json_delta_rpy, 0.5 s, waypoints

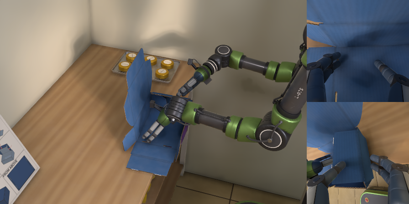R 528 -127 99, 61 36 -71, 1 -90 -44, 59, tips 0 -38 146, 12 38 147, -12 38 147. L 594 65 21, 53 -1 -85, -7 -100 -3, 80, tips 0 49 146, 12 -48 147, -12 -48 147. Base. Camera 230 1301 1094, 23 -78 -59, -95 -31 4

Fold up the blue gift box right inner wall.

{"right": {"position": {"x": 4.8, "y": 10.1, "z": -13.3}, "rotation": {"roll": -3.5, "pitch": 3.4, "yaw": 2.4}, "grip": 0.49, "thumb": {"thumb_x": 0.0, "thumb_y": -2.3, "thumb_z": 0.6}, "index": {"index_x": 0.0, "index_y": -0.1, "index_z": 0.1}, "middle": {"middle_x": 0.0, "middle_y": -0.1, "middle_z": 0.1}}, "left": {"position": {"x": -3.4, "y": 2.3, "z": -13.2}, "rotation": {"roll": 1.6, "pitch": 1.0, "yaw": -0.4}, "grip": 0.52, "thumb": {"thumb_x": 0.0, "thumb_y": -3.4, "thumb_z": 0.8}, "index": {"index_x": 0.0, "index_y": 0.1, "index_z": 0.1}, "middle": {"middle_x": 0.0, "middle_y": 3.9, "middle_z": 0.9}}, "base": {"forward": 0.0, "left": 0.1, "turn_left": 0.0}}
